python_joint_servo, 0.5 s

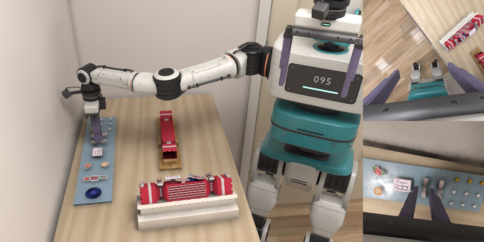R joints 85 35 95 58 -88 -86 -34, 300 -734 50, 0 0 -100, -85 -53 0, 28. L joints 149 0 -109 60 149 -106 58, 372 -13 459, 0 0 -100, 0 -100 0, 128. Torso joints 380. Base. Camera 1179 25 856, -76 -35 -55, -42 91 0
right.servo_j([1.483, 0.605, 1.662, 1.006, -1.531, -1.496, -0.599])
right.gripper.move(0.028)
left.servo_j([2.599, 0.003, -1.905, 1.050, 2.608, -1.855, 1.021])
left.gripper.move(0.128)
torso.move(0.380)
base.move(0.000, 0.000, 0.000)

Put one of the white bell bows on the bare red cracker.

right.servo_j([1.431, 0.623, 1.704, 0.967, -1.506, -1.463, -0.584])
